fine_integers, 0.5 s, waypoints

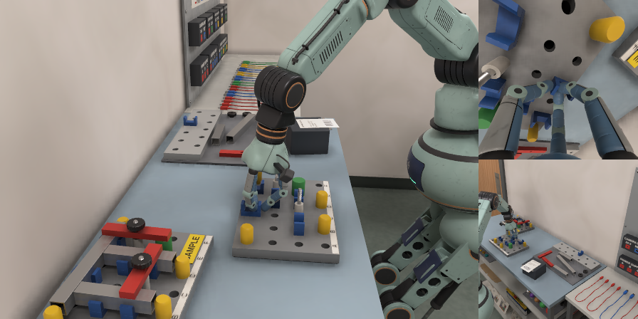R 485 401 899, 16 0 -99, 99 -2 16, 5, tips 0 -17 146, 7 4 146, -6 4 146. Base. Camera 425 1221 1370, 11 -91 -41, -99 -12 0
48515,40098,89938,21533,21187,1739,526,0,-1730,14646,707,373,14606,-550,363,14627,0,0,0

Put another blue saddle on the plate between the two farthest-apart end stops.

48515,40097,89838,21533,21189,1740,1899,0,-2493,14662,1563,860,14645,-1477,879,14645,2,-10,0
